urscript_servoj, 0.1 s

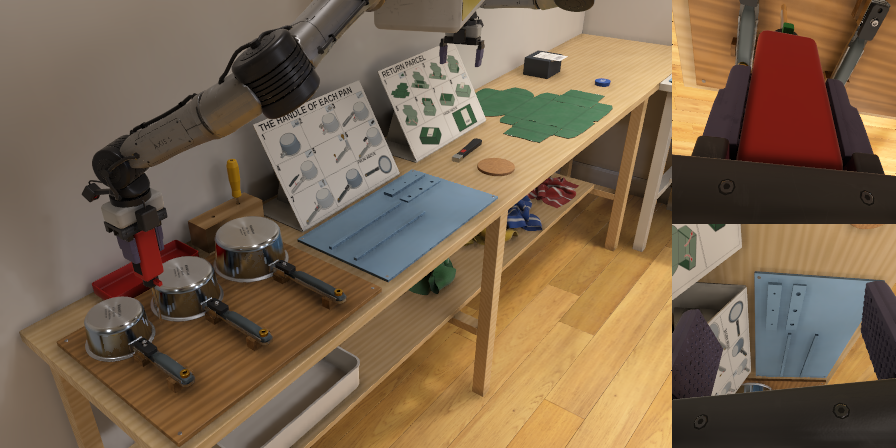R joints -67 18 46 133 57 -84 -105, 29 -464 288, 1 14 -99, -100 6 0, 94. L joints 10 75 -37 78 79 -62 -20, 367 634 242, 0 0 -100, -30 -95 0, 42. Torso joints 697. Base. Camera -350 1415 865, 34 -79 -51, -93 -37 -4
servoj([-1.1613, 0.3162, 0.8076, 2.3230, 0.9927, -1.4638, -1.8263]) # right
rq_move(0) # right
servoj([0.1759, 1.3047, -0.6382, 1.3676, 1.3841, -1.0862, -0.3577]) # left
rq_move(141) # left
set_torso([0.697])
set_base([0.000, 0.000, 0.0000])

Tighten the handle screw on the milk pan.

servoj([0.2524, 1.2360, -0.6304, 1.2005, 1.3770, -1.1280, -0.5117]) # left
rq_move(168) # left
